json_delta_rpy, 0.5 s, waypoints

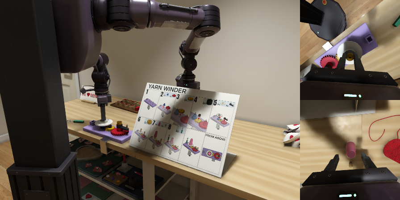R 437 -474 132, 0 0 -100, 50 86 0, 71. L 358 -47 85, 0 1 -100, 94 33 0, 24. Base. Camera -680 -385 482, 96 9 -28, 9 -100 -2

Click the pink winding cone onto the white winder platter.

{"right": {"position": {"x": -0.4, "y": -0.1, "z": -0.7}}, "left": {"position": {"x": 0.6, "y": -2.2, "z": 0.8}, "rotation": {"roll": -0.3, "pitch": 0.2, "yaw": -66.0}, "grip": 0.16}, "base": {"forward": 0.0, "left": -0.1, "turn_left": 0.0}}
